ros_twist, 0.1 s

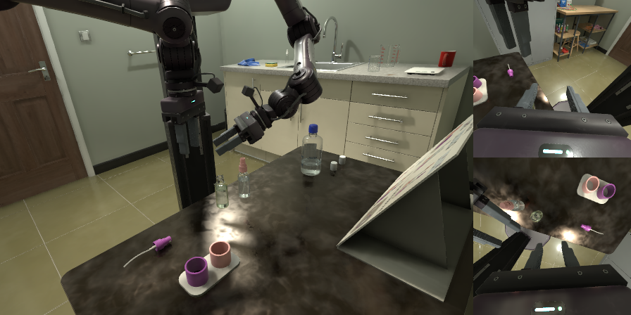R 300 -89 198, 0 -1 -100, 70 -71 0, 37. L 240 6 154, -20 -86 -47, -97 22 0, 58. Base. Camera 901 -215 436, -84 34 -42, 40 91 -6

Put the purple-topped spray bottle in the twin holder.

right_twist: {linear: {x: -0.005, y: 0.059, z: -0.068}, angular: {x: -0.01, y: 0.01, z: 1.74}}
right_gripper: {position: 0.037}
left_twist: {linear: {x: 0.133, y: 0.183, z: -0.068}, angular: {x: -0.05, y: -0.01, z: -0.47}}
left_gripper: {position: 0.056}
cmd_vel: {linear: {x: 0.000, y: 0.000}, angular: {z: 0.00}}
